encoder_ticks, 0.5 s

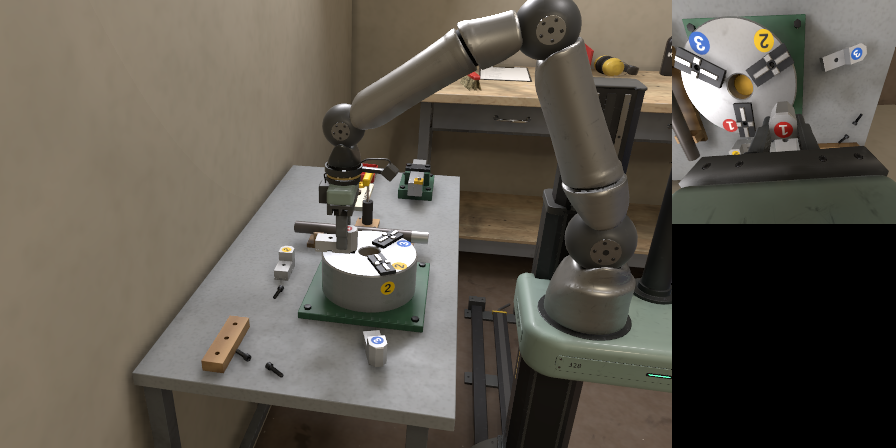R joints 91 17 3 108 -1 55 -2, 49 -462 165, 0 0 -100, 100 6 1, 32. Torso joints 418. Base. Camera 1021 -273 677, -88 -18 -44, -20 98 0
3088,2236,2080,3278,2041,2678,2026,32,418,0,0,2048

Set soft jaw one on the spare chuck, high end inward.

3148,2255,2034,3276,2051,2660,1948,22,418,0,0,2048
